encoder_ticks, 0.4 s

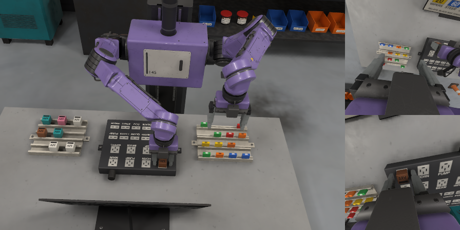R joints 117 2 61 61 -23 -99 78, 570 8 64, 0 0 -100, 2 -100 0, 46. L joints 148 19 39 66 6 -118 64, 547 203 258, 0 0 -100, 0 -100 0, 94. Torso joints 627. Base. Camera 1230 15 1030, -68 2 -74, -3 100 5
3379,2069,2747,2740,1791,925,2940,46,3728,2264,2489,2795,2121,702,2776,94,627,0,0,2048

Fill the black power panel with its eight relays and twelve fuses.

3403,2079,2756,2737,1817,889,2948,46,3728,2264,2489,2797,2120,703,2777,94,627,0,0,2048
